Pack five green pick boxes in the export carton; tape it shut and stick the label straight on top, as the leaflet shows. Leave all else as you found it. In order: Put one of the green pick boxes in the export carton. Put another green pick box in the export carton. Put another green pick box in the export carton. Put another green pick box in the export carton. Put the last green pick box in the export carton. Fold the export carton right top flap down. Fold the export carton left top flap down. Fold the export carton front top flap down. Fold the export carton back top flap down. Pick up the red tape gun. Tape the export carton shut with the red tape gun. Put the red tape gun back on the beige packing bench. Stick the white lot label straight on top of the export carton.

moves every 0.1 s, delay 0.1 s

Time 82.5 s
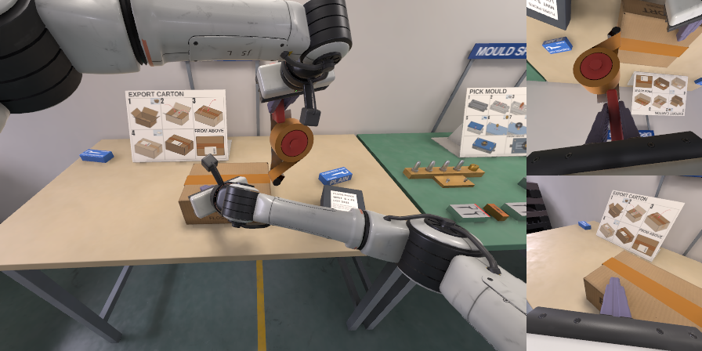C538 R459605364451551570582500558000e564571293 L514551381486559579403508477022e454508296 E504538

L532514510505513510500
L510504504502505503500
hold
hold
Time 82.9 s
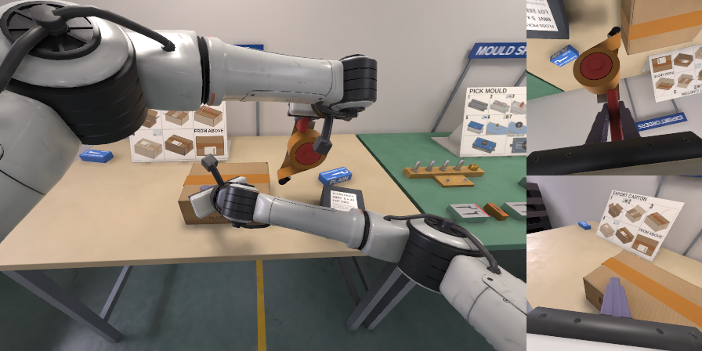C538 R459605364450551570582500558000e564571293 L529558385493552585400492497022e465514296 E504538

R502509500
hold
L498499502499500499500
hold
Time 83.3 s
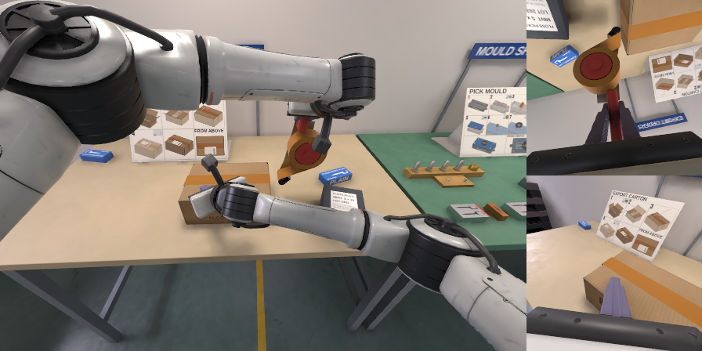C538 R459605364450551570582500558000e564571293 L528558385493552585400493497022e465514297 E504538

hold
hold
L499515501500499502500
L498531501500499503500
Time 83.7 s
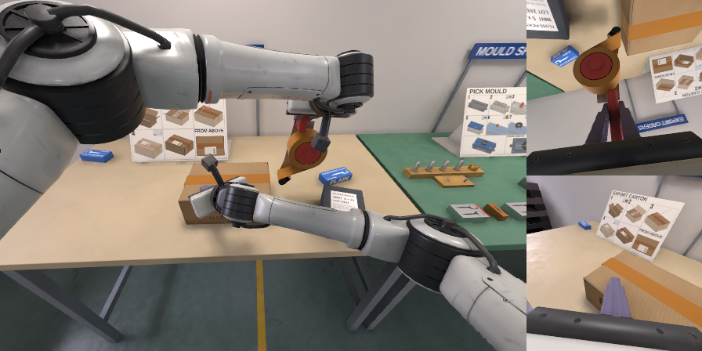C538 R459605364450551570582500558000e564571293 L528558386494553585400493497022e465515297 E504538

L498536501500500503500
L496530500500501503500
L492518499
L487506500
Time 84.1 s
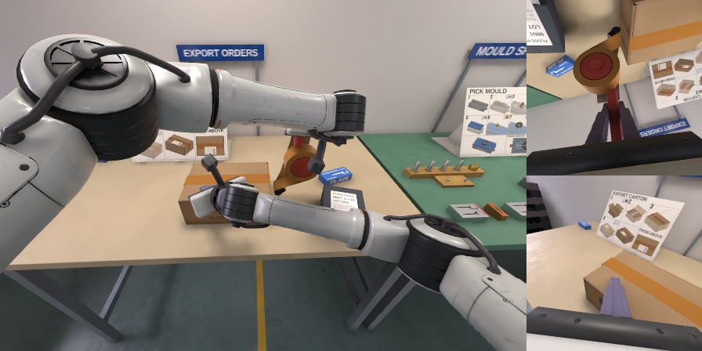C538 R459605364450551570582500558000e564571293 L527573385491552585401488497022e465520299 E504538

L485500500
L486499500
L489498501
L491495501
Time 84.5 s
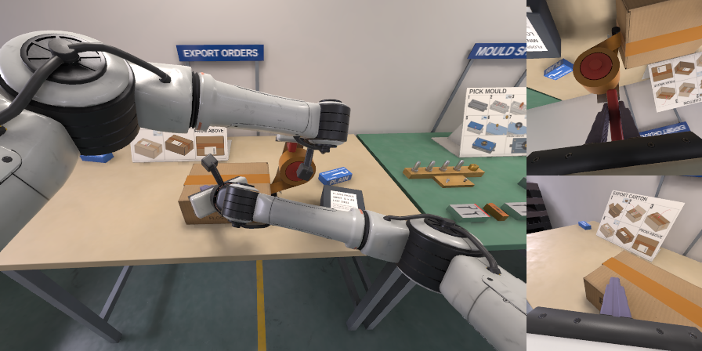C538 R459605364450551570582500558000e564571293 L523573385493552585400491498022e460519300 E504538

L492490501500499504500
L491484501500499503500
L492482501
L492481501500499503500
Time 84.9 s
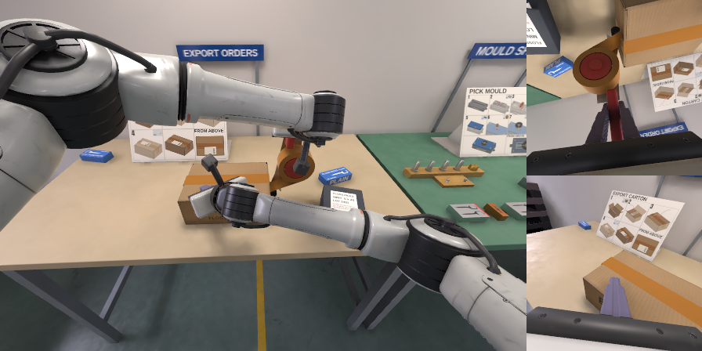C538 R459605364450551570582500558000e563571293 L521568385494553585400493497022e457515299 E504538

L491482501
L491482501501500503500
L489483501501500501500
L485485501500499498500
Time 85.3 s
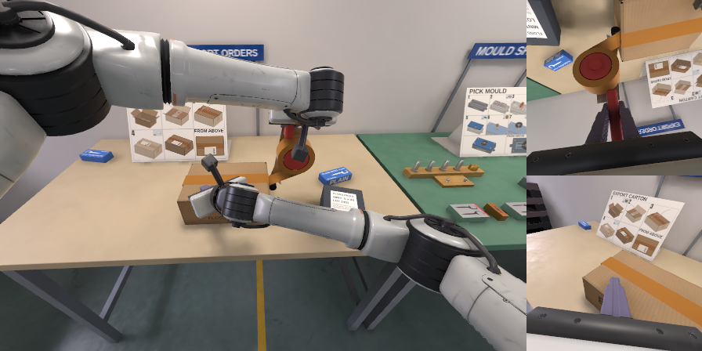C538 R459605364450551570582500558000e563571293 L519562385495553585400495497022e455513298 E504538

L479487501500499495500
L473490501500500493500
L468494500500500492500
L465498500500499491500
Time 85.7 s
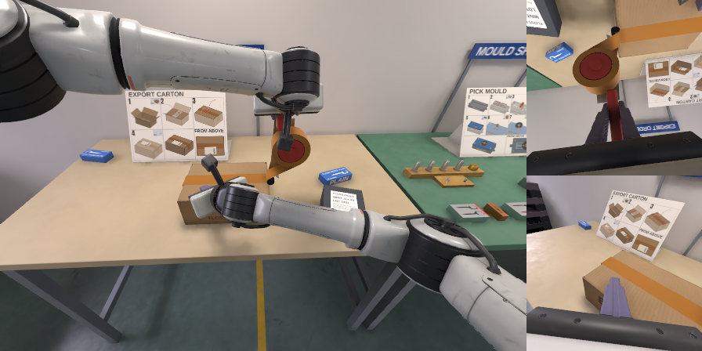C538 R459605364450551570582500558000e564571293 L512556385501553585400506497022e443509298 E504538

L462501500500499492500
L462504500500500492500
L464505500500500491500
L464505500499499491500
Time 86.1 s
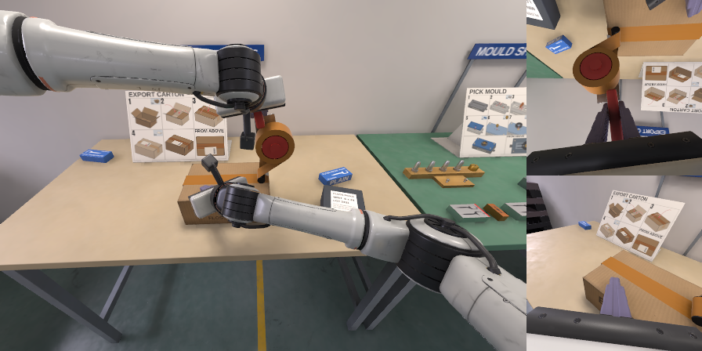C538 R459605364450551570582500558000e564571293 L497555385508551586402521497022e423510296 E504538

L464506500499499492500
L466506501499500493500
L479505501
L492504501500500500500
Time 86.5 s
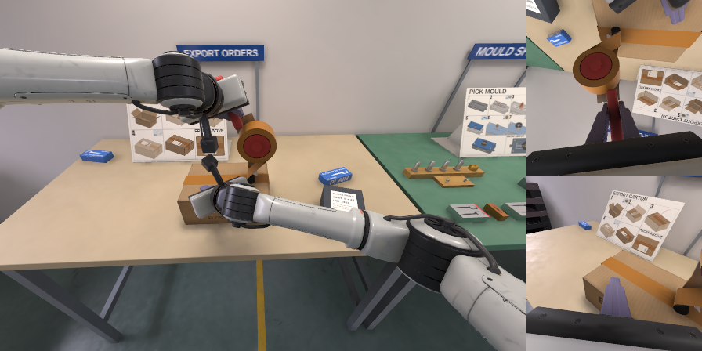C538 R459605364450551570582500558000e564571293 L482556384515549586406534497022e406515291 E504538

L501503501
hold
L497504502
L481506501500499497500
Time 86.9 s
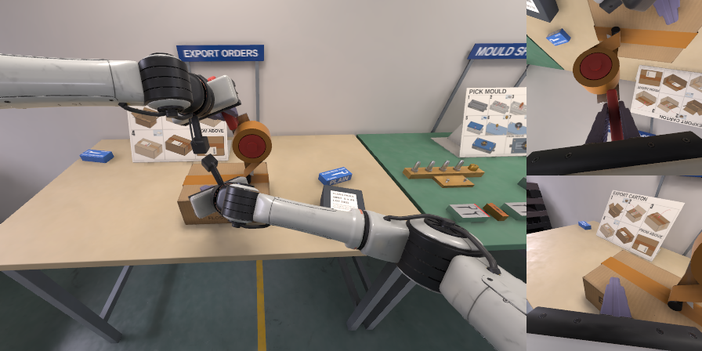C538 R459605364450551570582500558000e564571293 L480556384516549586406535497022e404515290 E504538

L463508501500499494500e469509482
L454509500499500493500
L453510500499500493500
L454510500500499493500
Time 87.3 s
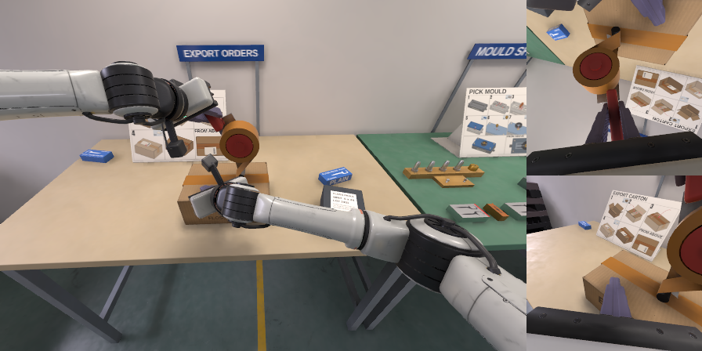C538 R459605364450551570582500558000e564571293 L467557383520547586410544497022e392519283 E504538

L454510500500499494500
L454509501500499494500
L454510501500499494500
L456511500500499494500
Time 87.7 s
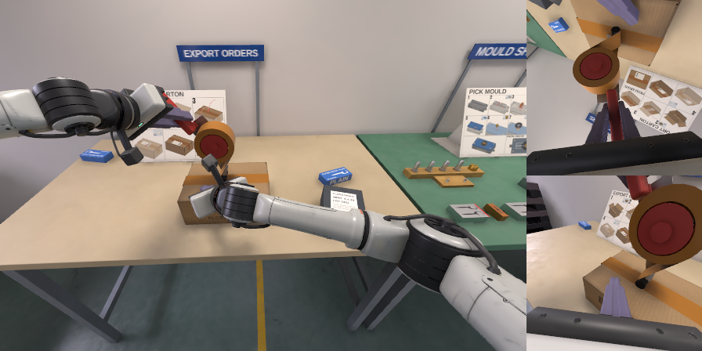C538 R459605364450551570582500558000e564571293 L448559383526543586417556497022e379528270 E504538

L457512500500499494500
L458513500499499494500e488507477
L458513501499500494500
L459513501500500494500
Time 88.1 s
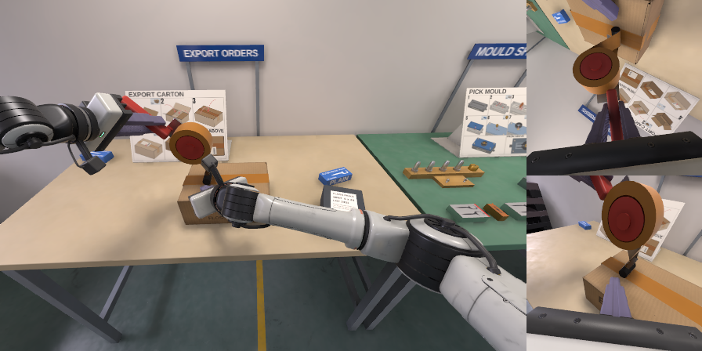C538 R459605364450551570582500558000e564571293 L430563382532539586426567497022e371533258 E504538

L459512501500499495500
L465509501500499497500
L472507501
L476505502
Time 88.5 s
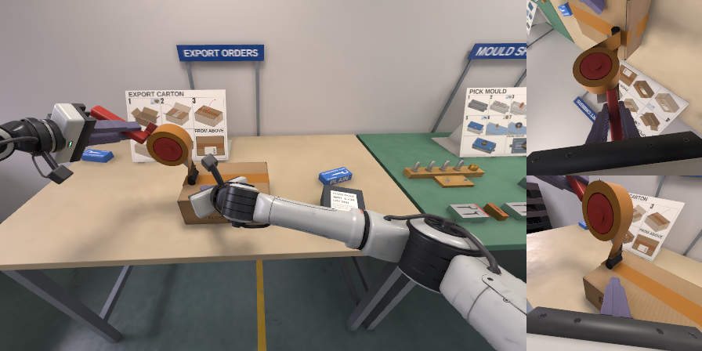C538 R459605364450551570582500558000e564571293 L414566381536534587434576497022e368537251 E504538

L478506502
L485508502
L495507502
L505501503
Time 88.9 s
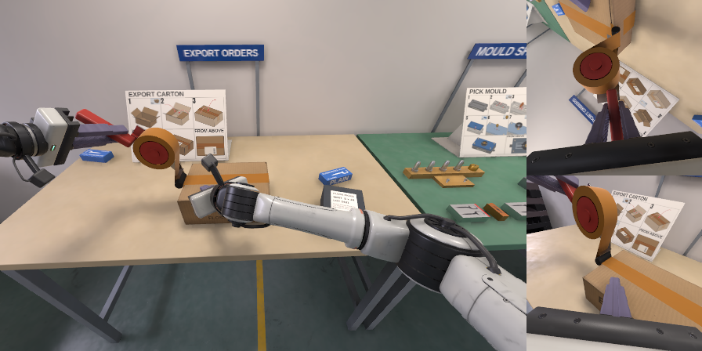C538 R459605364450551570582500558000e564571293 L406569380535536586432573497022e368539249 E504538

L509501501
L506500501500500497500
L505498500
hold
